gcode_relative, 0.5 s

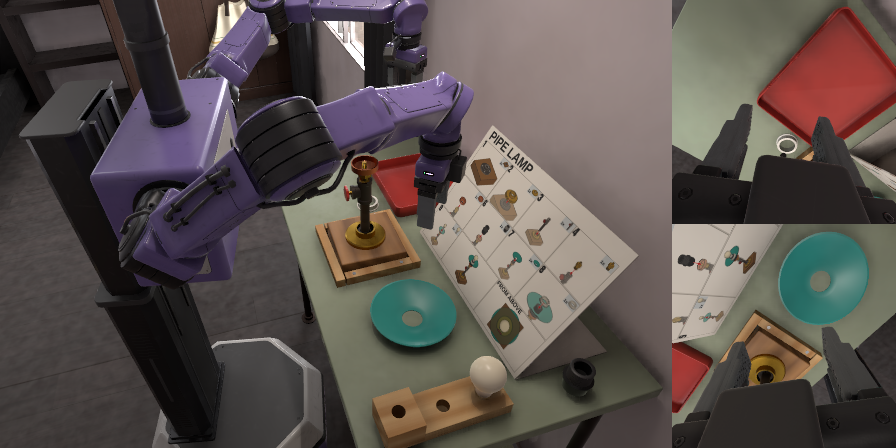R 503 -90 990, 0 0 -100, -50 -86 0, 70. L 531 390 991, 0 0 -100, 69 -73 0, 59. Base. Camera 313 -765 1545, 1 76 -65, 100 -6 -5

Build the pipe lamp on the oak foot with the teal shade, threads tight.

T1 G91 G1 X0.0 Y-0.9 Z0.2
T2 G91 G1 X0.7 Y0.1 Z-0.2
M100 (base) 56.9 1.7 3.6
